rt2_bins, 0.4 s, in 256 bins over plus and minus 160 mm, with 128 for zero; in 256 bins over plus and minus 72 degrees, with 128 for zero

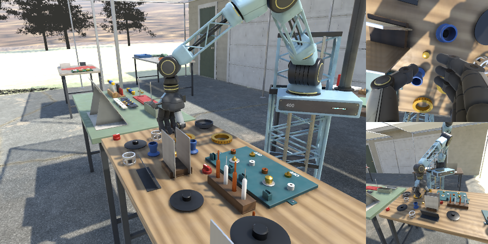R 523 -521 970, -1 1 -100, -58 -81 -1, 38, tips 0 -32 176, 30 29 178, 0 29 178, -30 29 178. Base. Camera 1430 -121 1362, -88 -34 -33, -36 93 -3

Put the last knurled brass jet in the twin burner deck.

0 128 127 90 128 128 128 192 128 128 128 128 128 128 128 128 128 128 128 128 128 128 128
